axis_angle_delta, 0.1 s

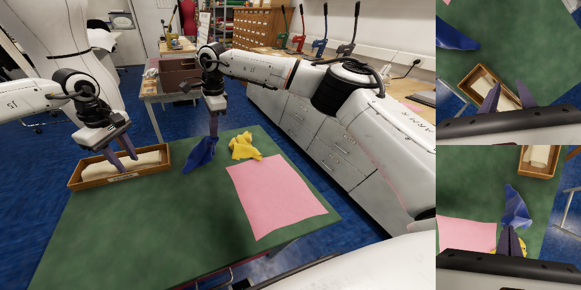R 574 -139 947, 2 0 -100, 100 0 2, 2. L 541 171 920, 0 0 -100, -82 57 0, 44. Base. Head -17 43. Camera 149 -25 1298, 70 -22 -68, -30 -95 0

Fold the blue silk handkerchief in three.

right position: -0.4 -0.8 -0.5; gripper: 0.5
left position: 0.1 -1.4 -0.5; rotation: 0.00 0.00 1.00 3.0
base: 0.0 0.0 0.0
